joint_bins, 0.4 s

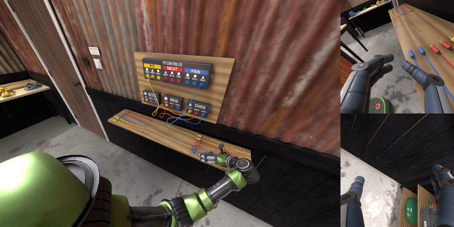R joints 6 -40 132 18 -63 27, 383 -245 737, 85 -24 -47, 23 -63 74, 126, tips 0 -75 146, 12 74 147, -12 74 147. L joints -40 29 87 -58 -98 152, 568 63 926, 5 92 -39, 91 -20 -37, 14, tips 0 16 145, 12 -15 147, -12 -16 147. Torso joints 491. Base. Head 27 34. Camera 111 39 1515, 73 38 -57, 46 -89 0

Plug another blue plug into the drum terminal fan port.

128 128 128 128 128 128 255 128 128 128 128 128 128 128 128 128 140 135 118 141 135 142 29 128 128 128 128 128 128 128 128 128 128 128 128 128 128 128
